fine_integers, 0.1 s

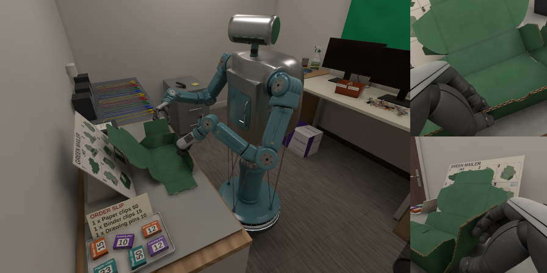R 506 -181 911, 1 78 -62, 93 22 29, 36, tips 15 21 125, 22 72 126, 4 72 126. L 483 64 863, 2 -40 -92, -99 -12 3, 0, tips 16 -31 123, 21 -43 123, 4 -48 124. Base. Camera 719 895 1493, -33 -78 -54, -92 40 -1
50627,-18119,91070,-13967,-20246,-9852,3584,1516,2147,12458,2173,7250,12560,405,7212,12585,48314,6395,86320,21101,-18643,4072,0,1554,-3140,12346,2051,-4258,12283,352,-4761,12353,0,0,0

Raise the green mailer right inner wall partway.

51248,-16473,91647,-13065,-21952,-9693,3867,1519,2089,12459,2167,7483,12554,408,7223,12582,48307,6540,85323,21158,-18559,3819,0,1821,-5609,11415,1837,-2835,11500,464,-4078,12000,8,2,0
